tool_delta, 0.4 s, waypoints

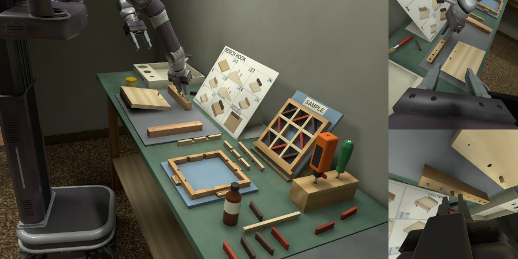R -16 559 1483, 18 87 46, -93 0 37, 23. L -216 399 1607, 45 75 -49, -73 -1 -69, 60. Base. Camera 637, 3 45 89, 100 -6 0

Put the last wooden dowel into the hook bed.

R506500511500500500500 L500500500 B500500500
